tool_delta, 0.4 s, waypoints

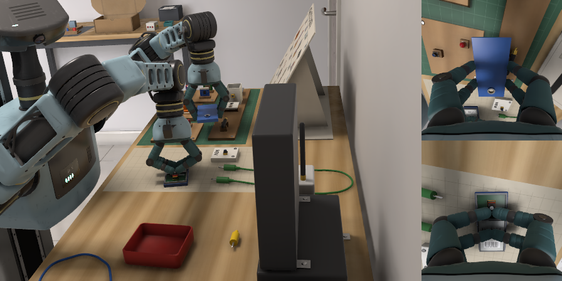R -120 511 1034, 0 97 -23, -100 0 0, 0, tips 19 -8 109, 19 8 109, -19 5 105, -19 -5 105. L -47 454 1277, 0 100 0, 100 0 1, 45, tips 19 30 130, 19 -32 131, -19 -32 131, -19 30 131. Base. Camera 517, -3 39 92, 100 9 0

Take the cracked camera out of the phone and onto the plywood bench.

R502499492500491500499t500506496i500492494m500496499r500504499 L500501500500500500485t500464486i500555464m500555464r500447466 B500500500
